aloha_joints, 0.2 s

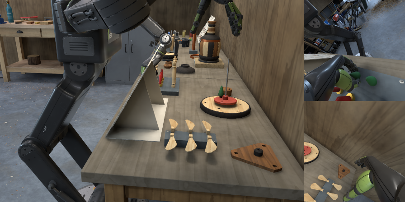R joints 98 54 -66 120 -104 98 -119, 448 -203 375, 0 0 -100, 100 0 0, 96, tips 15 -12 123, 21 106 124, 4 106 125, -13 107 122, -28 104 102. L joints 45 93 -82 114 112 -74 -126, 183 391 46, 0 0 -100, 70 71 0, 22, tips 15 -26 124, 24 -63 126, 7 -63 126, -10 -40 66, -21 -39 59. Torso joints 453. Base. Camera 362 -1007 464, -11 93 -36, 99 12 1
[0.786, 1.629, -1.432, 1.984, 1.954, -1.284, -2.199, 0.23, 0.015, -0.026, 0.124, 0.024, -0.063, 0.126, 0.007, -0.063, 0.126, -0.010, -0.040, 0.066, -0.021, -0.039, 0.059, 1.715, 0.938, -1.156, 2.087, -1.823, 1.712, -2.071, 1.00, 0.015, -0.012, 0.123, 0.021, 0.106, 0.124, 0.004, 0.106, 0.125, -0.013, 0.107, 0.122, -0.028, 0.104, 0.102, 0.453, 0.000, 0.000, 0.000]

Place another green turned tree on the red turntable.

[0.786, 1.629, -1.432, 1.984, 1.954, -1.284, -2.199, 0.05, 0.015, -0.030, 0.124, 0.024, -0.061, 0.126, 0.007, -0.058, 0.126, -0.010, -0.040, 0.066, -0.021, -0.039, 0.059, 1.715, 0.938, -1.156, 2.087, -1.823, 1.712, -2.071, 1.00, 0.015, -0.012, 0.123, 0.021, 0.106, 0.124, 0.004, 0.106, 0.125, -0.013, 0.107, 0.122, -0.028, 0.104, 0.102, 0.453, 0.000, 0.000, 0.000]
